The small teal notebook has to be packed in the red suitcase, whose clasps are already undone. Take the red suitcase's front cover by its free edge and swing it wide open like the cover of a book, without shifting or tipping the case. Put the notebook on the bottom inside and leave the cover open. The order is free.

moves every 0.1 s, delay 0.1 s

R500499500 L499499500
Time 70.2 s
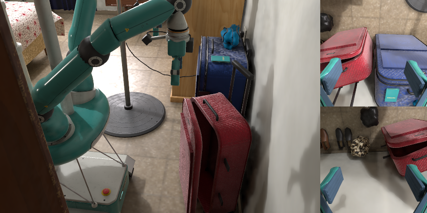C536 R509617452500600500514500599096e447594451 L493628577500600500514500599096e421575583

L502502494500497500500
L505507486499493501497
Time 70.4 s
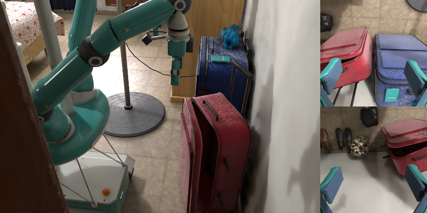C536 R509617452500600500514500599096e447594451 L493629577500600500513500599096e421575583

L509513476498489502500
L512518469497485503495
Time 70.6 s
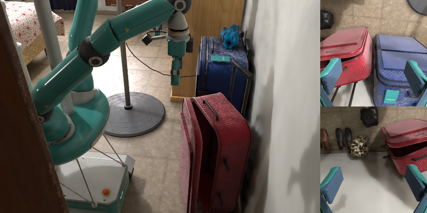C536 R509617451500600500514500599096e447594451 L494631573499600499506501600096e423575582

R499498500 L513521465497483503500
L514521464497482502500
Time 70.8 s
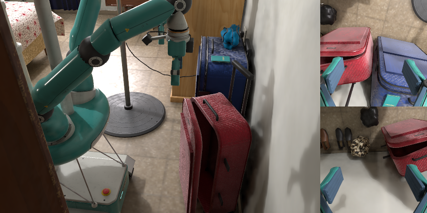C536 R509617451500600500514500599096e447594451 L498636565496600497494503600091e427576581

L514520464497482502500
L514520464497483503496
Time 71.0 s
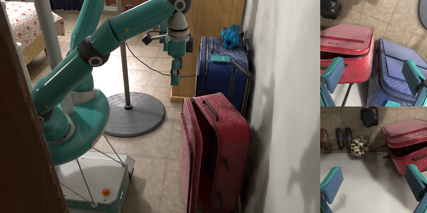C536 R509617452500600500514500599096e447594451 L501641557495600494480504598091e432577578

L513521464496483503500
L514521464497482502500
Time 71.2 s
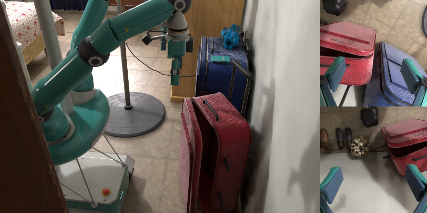C536 R509617452500600500514500599096e447594451 L504645549493599492467506594087e438579575

L514520464497482502500
L514520463497482502496
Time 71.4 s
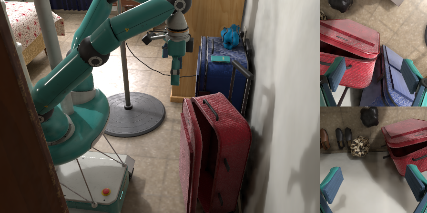C536 R509617452500600500514500599096e447594451 L507650541493599489454507589087e443581572

L514520464496482502500
L514520464496483502500
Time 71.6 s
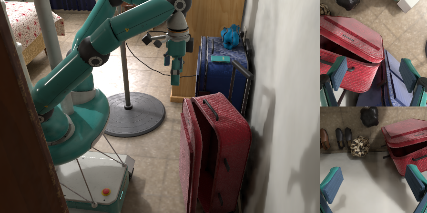C536 R509617452500600500514500599096e447594451 L510655533493599486442507581083e447584568

L514521464497483502500
L514521464497482502496
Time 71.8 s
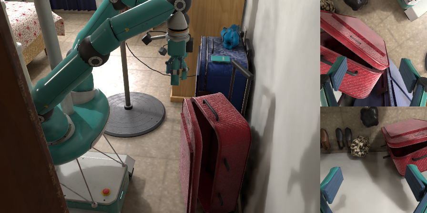C536 R509617452500600500514500599096e447594451 L514660525493598482432508573083e452586564

L514520464497482502500
L514520465497482502500
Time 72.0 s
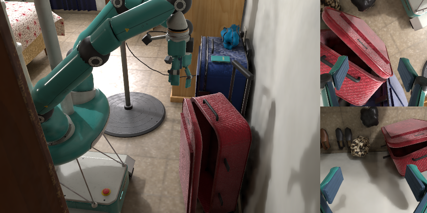C536 R509617451500600500514500599096e447594451 L517665517493598480422508562079e456590560

L514520464496483502500
L514520464496483503496
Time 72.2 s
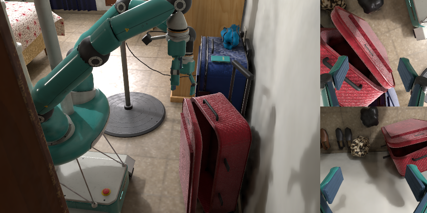C536 R509617451500600500514500599096e447594451 L520670509494597477414507551079e460594555

L514520464497482503500
L514520464497482502500
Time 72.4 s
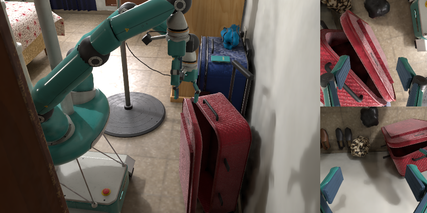C536 R509617452500600500514500599096e447594451 L523675501495596474408506539075e464598551

L514520464497482502500
L514520464497482502496
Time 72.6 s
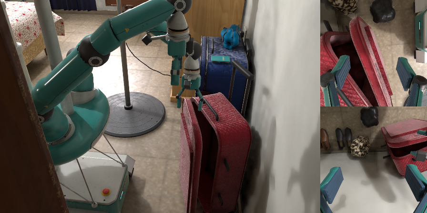C536 R509617451500600500514500599096e447594451 L527680493497596472403504525075e467603545

L514520464497483502500
L514520466497483502500
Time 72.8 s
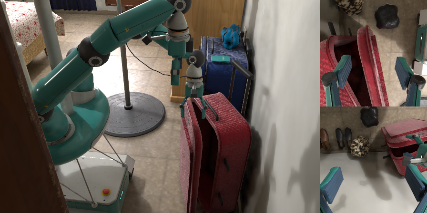C536 R509617451500600500514500599096e447594451 L530685485499595469401502512071e470609540

L512517471497485501500
L509512478497489501500
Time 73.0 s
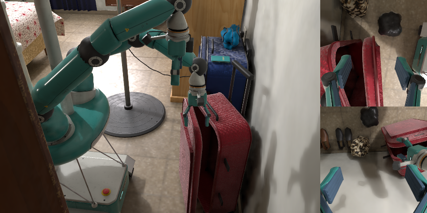C536 R509617451500600500514500599096e447594451 L533689477501595468400500499071e472616534

L506505487498494500500
L503501495
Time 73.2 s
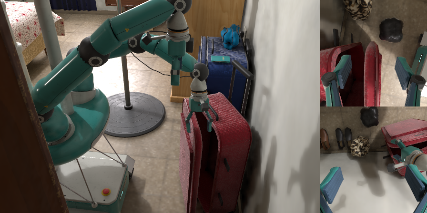C536 R509617451500600500514500599096e447594451 L535692473502594466400499492071e473621531

L500498499500499499500
hold
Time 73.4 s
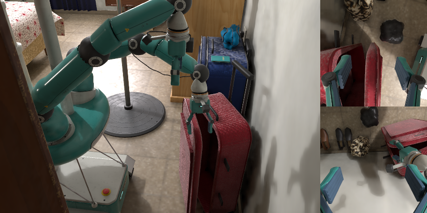C536 R509617451500600500514500599096e447594451 L535692473503594466400500491071e474622530

hold
hold
